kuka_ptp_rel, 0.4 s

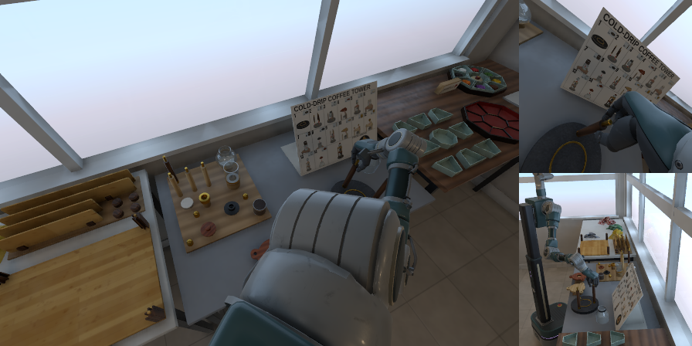R joints -25 22 91 82 48 -74 -39, 29 -694 165, -1 1 -100, 68 -73 -2, 12, tips 16 28 125, 15 64 126, 7 45 70, -10 41 62, -22 41 55. Torso joints 810. Base. Head -61 53. Camera 84 -71 804, 29 -53 -80, -88 -48 0

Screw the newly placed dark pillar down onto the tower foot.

PTP_REL {A1 0.00, A2 0.02, A3 -0.01, A4 -0.05, A5 0.00, A6 0.01, A7 -0.01}
GRIP(2.3)
SET_thumb({thumb_x -12.7, thumb_y 9.1, thumb_z -0.4})
SET_index({index_x 12.6, index_y -8.2, index_z -0.4})
